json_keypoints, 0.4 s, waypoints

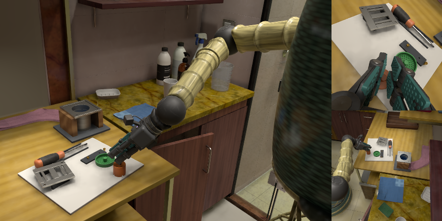R 619 106 81, 59 35 -73, 51 -86 1, 12. Base. Camera 61 724 635, 48 -76 -43, -83 -56 6
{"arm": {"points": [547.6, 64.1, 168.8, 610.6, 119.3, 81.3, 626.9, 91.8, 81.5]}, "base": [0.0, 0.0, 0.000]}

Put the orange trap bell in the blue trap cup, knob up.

{"arm": {"points": [547.8, 64.0, 172.2, 613.7, 114.1, 84.7, 624.0, 96.6, 84.8]}, "base": [0.3, 0.0, 0.001]}
